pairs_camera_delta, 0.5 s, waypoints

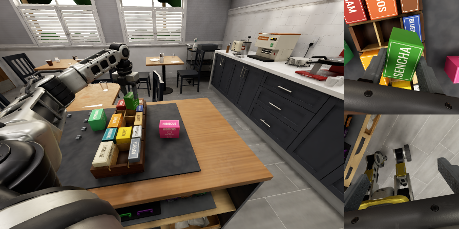R 291 158 128, 0 81 58, 81 34 -47, 110. L -213 -96 634, 1 78 63, 97 15 -20, 46. Base. Head 35 35. Camera 469, 0 -81 -58

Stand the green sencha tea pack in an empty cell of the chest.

R: position x=+0 y=+0 z=+0 | L: position x=-78 y=+3 z=+6 rotation rx=+1.1 ry=-18.0 rz=-13.6 grip=-2 | base forward=+0 left=+0 turn_left=+0.0
